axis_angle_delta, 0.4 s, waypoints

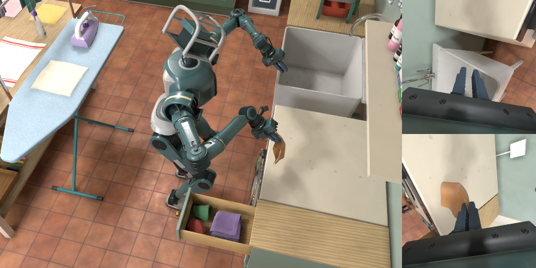R 496 -237 1048, 72 0 -69, 69 1 72, 3. L 475 252 1029, 70 -3 -72, -72 2 -70, 14. Base. Camera 399 -1351 2458, -14 60 -79, 97 23 0

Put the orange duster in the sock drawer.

right position: -4.9 -14.2 -0.1; rotation: -0.01 0.65 -0.76 0.7; gripper: 0.0
left position: 0.0 0.0 0.0; rotation: 0.77 0.00 0.63 0.1
base: 0.0 0.0 0.0
